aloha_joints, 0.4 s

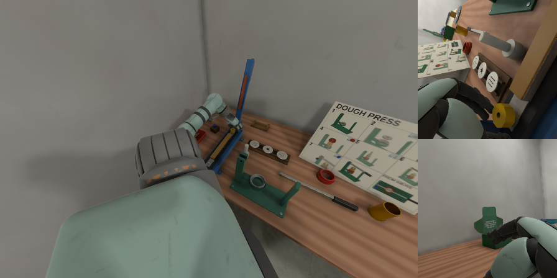R joints -17 41 7 119 58 -14 42, 427 -348 193, 65 60 -47, 76 -48 43, 81, tips 13 -10 103, 18 89 104, 3 90 105. L joints 1 47 30 76 108 -95 -69, 374 577 84, 30 19 -94, -53 85 0, 31, tips 15 -15 105, 18 -59 105, 4 -59 105. Torso joints 296. Base. Head 68 46. Camera 55 75 644, 20 64 -74, 93 -37 -7
[0.012, 0.817, 0.522, 1.322, 1.877, -1.651, -1.199, 0.39, 0.015, -0.015, 0.105, 0.018, -0.059, 0.105, 0.004, -0.059, 0.105, -0.304, 0.713, 0.128, 2.074, 1.011, -0.251, 0.739, 1.00, 0.013, -0.010, 0.103, 0.018, 0.089, 0.104, 0.003, 0.090, 0.105, 0.296, 0.000, 0.000, 0.000, 1.194, 0.808]

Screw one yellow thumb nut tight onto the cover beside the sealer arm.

[-0.155, 0.770, 0.574, 1.522, 1.899, -1.631, -1.157, 0.33, 0.013, -0.019, 0.105, 0.018, -0.060, 0.105, 0.004, -0.059, 0.105, -0.309, 0.713, 0.130, 2.079, 1.011, -0.250, 0.739, 1.00, 0.013, -0.010, 0.103, 0.018, 0.089, 0.104, 0.003, 0.090, 0.105, 0.296, 0.001, 0.000, -0.002, 1.192, 0.808]
